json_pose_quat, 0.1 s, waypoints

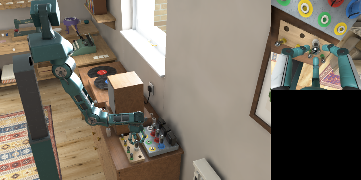R 455 -104 93, 0 0 -100, -12 -99 0, 41, tips 0 -29 152, 25 15 153, -25 15 153. Base. Camera -38 -1359 1295, 31 79 -52, 92 -38 -2
{"arm": {"position": [0.455, -0.104, 0.093], "rotation": [0.001, -0.998, 0.062, -0.001], "gripper": 0.041, "thumb": [0.000, -0.029, 0.152], "index": [0.025, 0.015, 0.153], "middle": [-0.025, 0.015, 0.153]}, "base": [0.000, 0.000, 0.000]}

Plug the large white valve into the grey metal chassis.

{"arm": {"position": [0.454, -0.103, 0.079], "rotation": [0.000, -0.998, 0.063, -0.004], "gripper": 0.031, "thumb": [0.000, -0.024, 0.152], "index": [0.020, 0.011, 0.153], "middle": [-0.020, 0.012, 0.153]}}
